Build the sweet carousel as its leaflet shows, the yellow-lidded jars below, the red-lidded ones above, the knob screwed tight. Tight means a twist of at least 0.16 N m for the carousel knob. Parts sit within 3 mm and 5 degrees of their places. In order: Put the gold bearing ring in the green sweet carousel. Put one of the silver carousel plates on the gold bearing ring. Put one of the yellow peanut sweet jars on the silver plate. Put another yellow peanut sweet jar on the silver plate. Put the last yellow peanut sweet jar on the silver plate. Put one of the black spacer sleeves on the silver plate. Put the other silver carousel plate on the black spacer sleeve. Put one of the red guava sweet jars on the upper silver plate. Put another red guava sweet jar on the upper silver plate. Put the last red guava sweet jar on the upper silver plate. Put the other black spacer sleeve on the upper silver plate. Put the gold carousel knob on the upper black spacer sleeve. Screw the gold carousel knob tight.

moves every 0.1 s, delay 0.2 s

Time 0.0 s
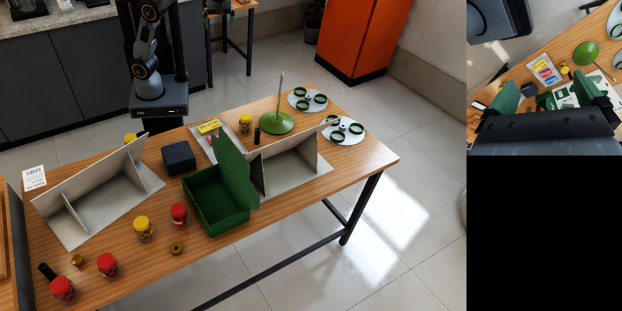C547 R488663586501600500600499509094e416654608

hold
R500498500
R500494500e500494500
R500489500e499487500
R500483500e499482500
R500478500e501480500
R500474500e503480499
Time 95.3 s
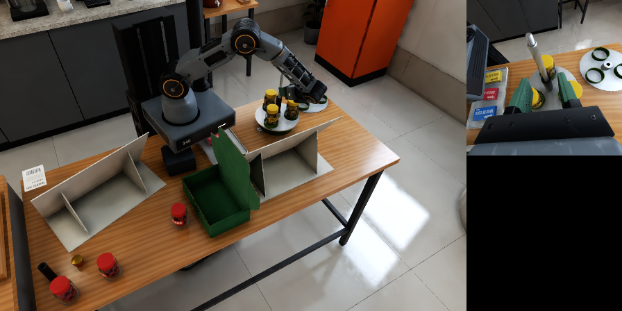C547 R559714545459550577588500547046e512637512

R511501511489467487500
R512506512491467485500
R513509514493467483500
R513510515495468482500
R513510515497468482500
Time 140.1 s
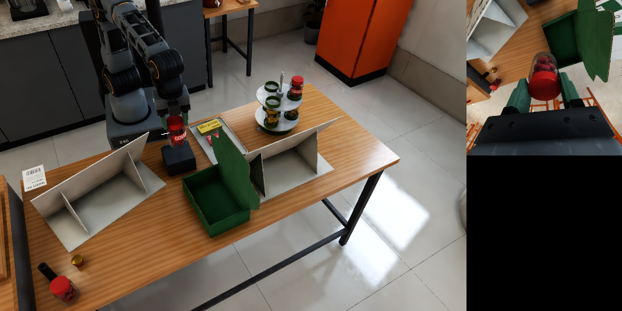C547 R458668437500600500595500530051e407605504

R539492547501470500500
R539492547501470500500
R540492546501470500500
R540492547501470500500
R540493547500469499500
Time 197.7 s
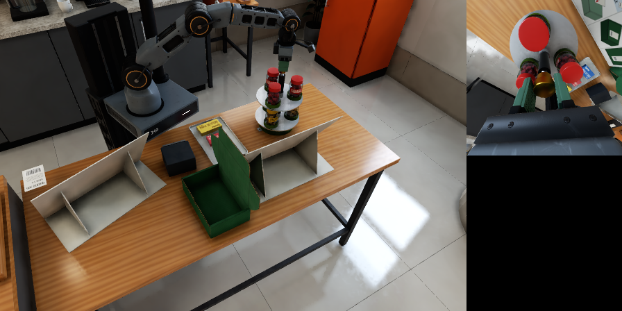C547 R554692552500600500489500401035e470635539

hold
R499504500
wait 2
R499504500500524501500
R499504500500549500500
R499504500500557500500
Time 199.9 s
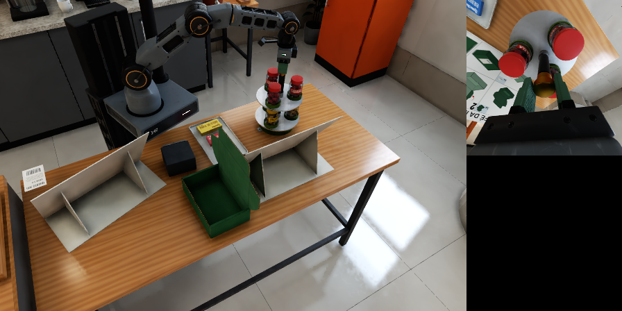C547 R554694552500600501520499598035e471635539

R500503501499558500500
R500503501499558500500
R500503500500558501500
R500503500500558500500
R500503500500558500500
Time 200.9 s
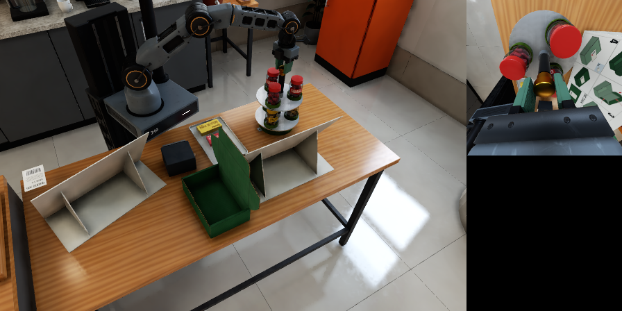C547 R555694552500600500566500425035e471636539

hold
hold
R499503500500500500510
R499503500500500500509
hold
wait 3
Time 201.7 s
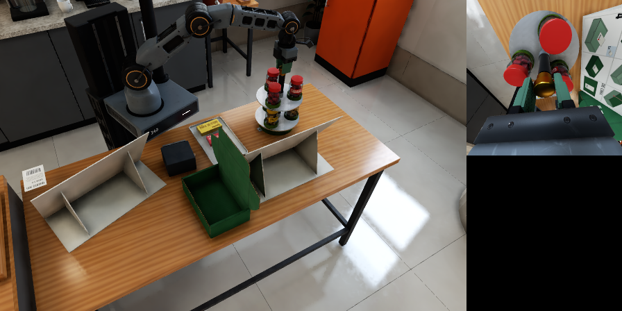C547 R554694552500600500542500409037e471636539

R500499500500487500500
R500499500500464500500
R500500500500449500500
R500500500500444501500
R499500500500443501500
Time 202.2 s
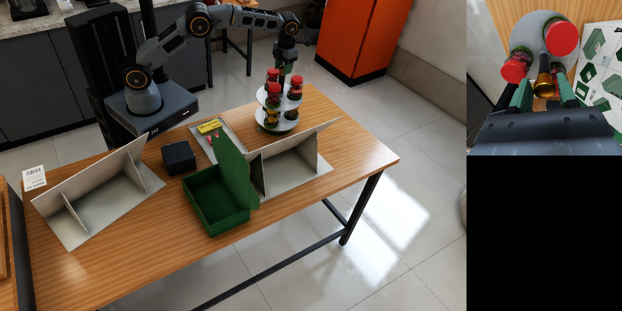C547 R554694552500600500564500423044e471636539

R500500500500444500500
R500500500500443500500
R499500500500443500500
R499500500500444501500
R499499500500444501500
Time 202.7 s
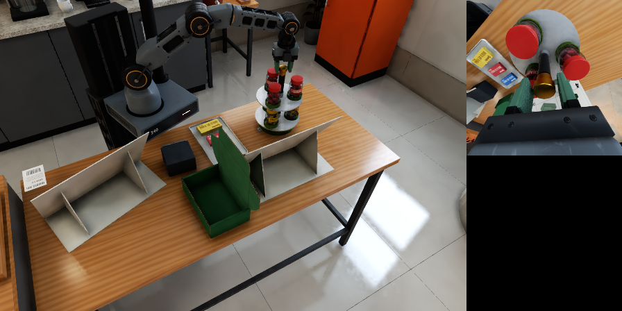C547 R554694553500600500598500520044e471636540

R500500500500443501500
R500500500501443500500
R500500499501444500500
R500500499500444500500
R500500500500443501500
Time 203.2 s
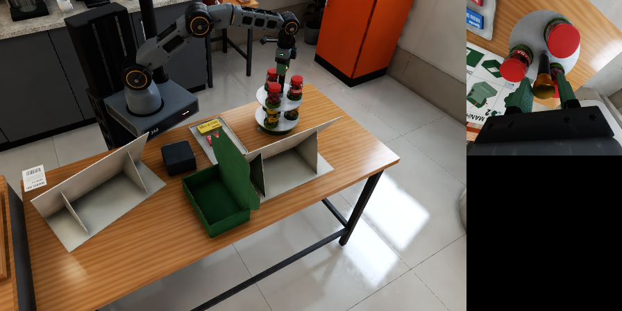C547 R554695553500600500527500596044e471635540

R500500500500443501500
R500500499500444500500
R500500499500444500500
R500500500500443500500
R500500500500443500500
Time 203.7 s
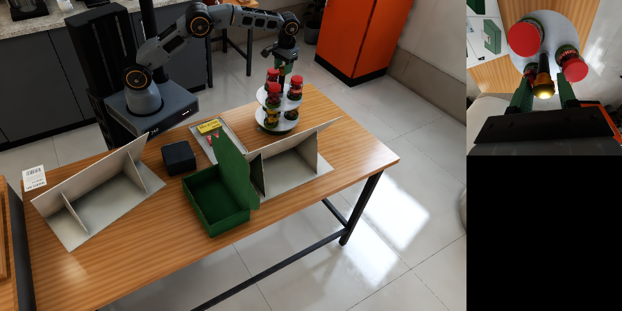C547 R554695552500600500435500576044e471636539

R500500500500444500500
R500500500500444500500
R500500500500444500500
R500499500500443501500
R500499500500456501484
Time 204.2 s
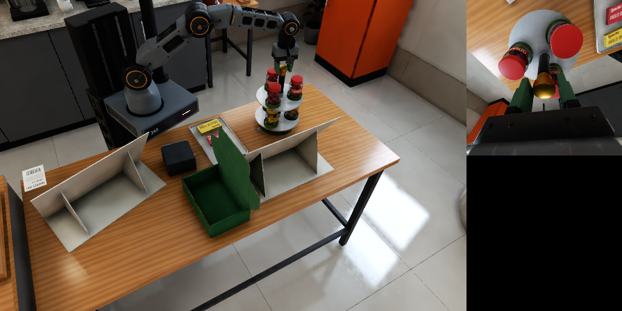C547 R554695552500600500405500467044e471635539

R500500500500480500500
hold
hold
R501500500500500500500
hold
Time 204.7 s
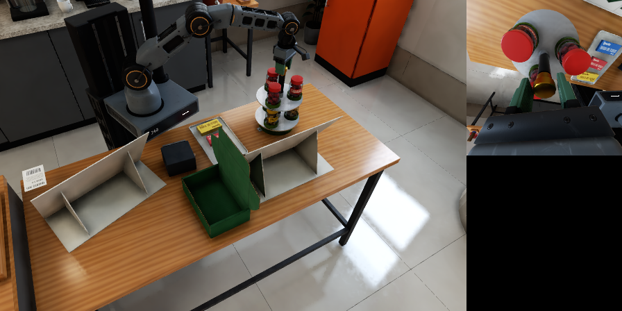C547 R554694552500600500442500419044e471636540

hold
hold
R500500500500513500500
R500500499500536499490
R500500499500552499500
R500500499500557499500
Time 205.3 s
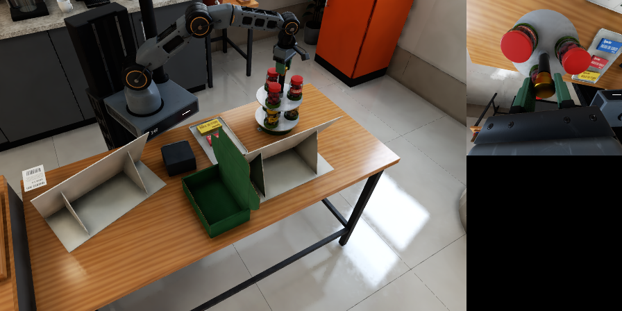C547 R554694552500600500436500423035e471636540

R500500499500557499500
R499500499500557499500
R499500499500557499500
R499500500499557499500
R499500500499557499500
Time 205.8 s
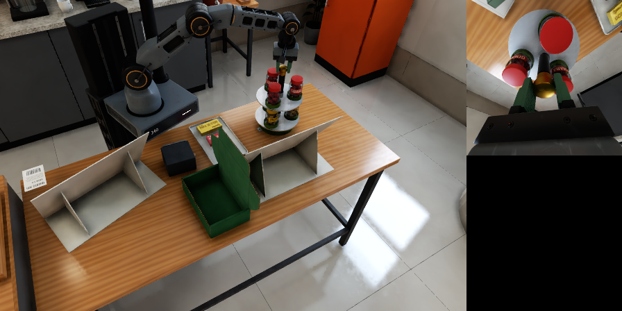C547 R554695552500600500400500507035e471636539

R498500500499556499500
R498500500499557499500
R498500500499557499500
R498500500499557500500
R498500501499557500500
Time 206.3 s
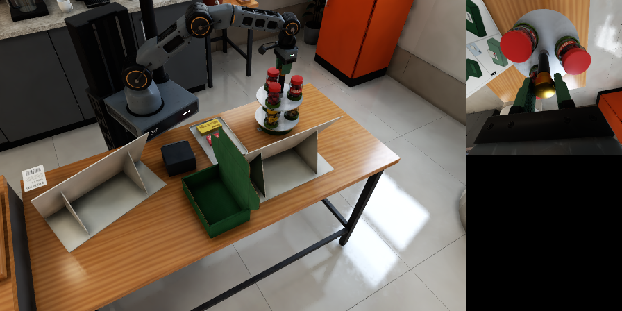C547 R554695552500600501471499596035e471636539

R498500501499557500500
R498500501499557501500
R499500501499557501500
R499499501499557501500
R499499501500556501500
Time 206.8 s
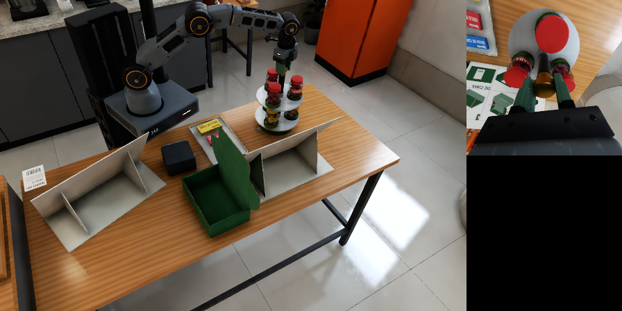C547 R554695552501600501564499577035e470635539

R499499502500556501500
R500499502500557500500
R500499502500557500500
R500499501500557500500
R500499501500557500500
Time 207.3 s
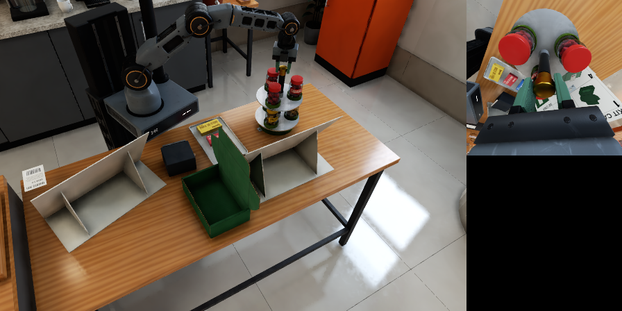C547 R554695552501600500595499468035e471635539

R501499501500544500500
R501499501500520500500
hold
hold
R501499501500500499510
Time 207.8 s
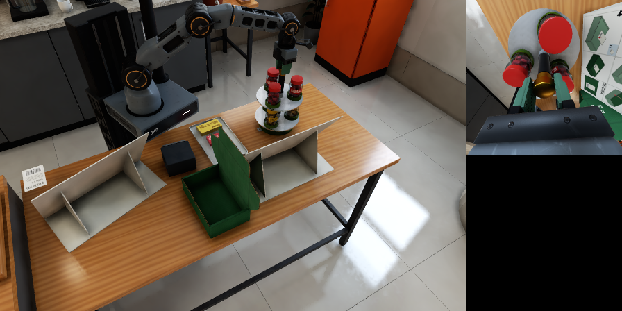C547 R554695552500600500540500408035e471636539

R501499501500500499509
hold
hold
R500500500500496500500
R499500500500476500500
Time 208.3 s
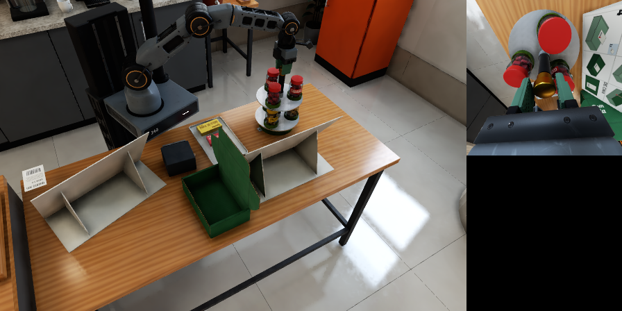C547 R554694552500600500539500408044e471636539

R500500500500454501500
R500500500500445501500
R500500500500443500500
R499500500500443500500
R499499500500444500500
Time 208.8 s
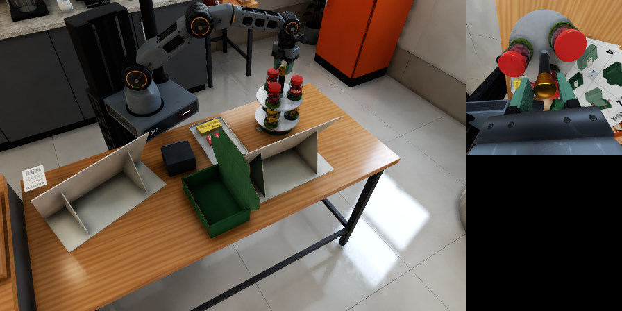C547 R554695553500600500584500445044e471636540

R500500500501444501500
R500500500500443501500
R499500500500443500500
R499500500500444500500
R500500499500444501500
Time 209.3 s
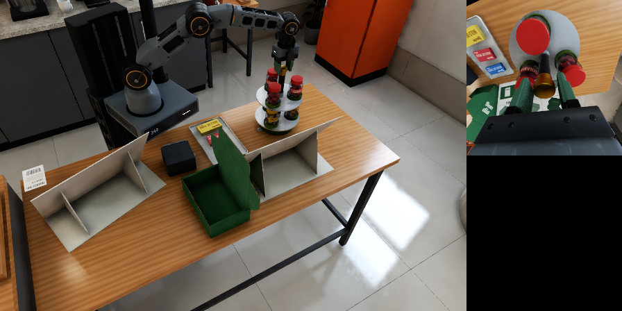C547 R554695553500600500592500539044e471636540

R500500499500443501500
R500500500500443500500
R499499500500444500500
R499499500500443501500
R500500499500443501500
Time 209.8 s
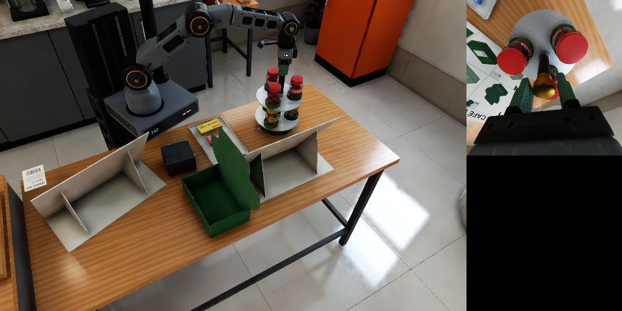C547 R554695552500600500508500600044e470635539

R501500499500444500500
R500500500500444500500
R500500500500444501500
R500500500500444501500
R500500499500443500500
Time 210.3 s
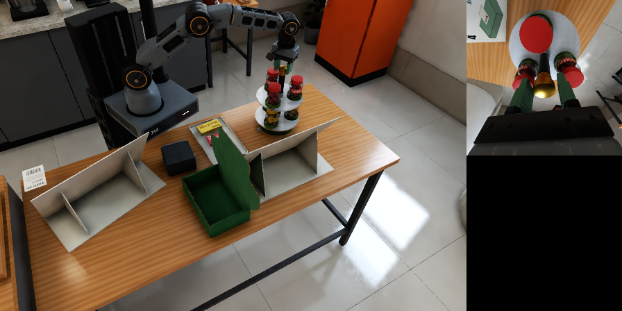C547 R554695552500600500410500544044e470635539

R500500500501443500500
R500500500501443500500
R501500500500448500484
R500499500500468500500
R500500500500489500500
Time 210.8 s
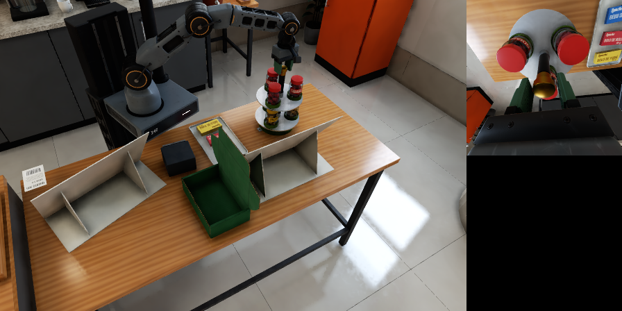C547 R554695552500600500414500449044e471635539

hold
hold
hold
R500500500500504500500
R500500500500524500490
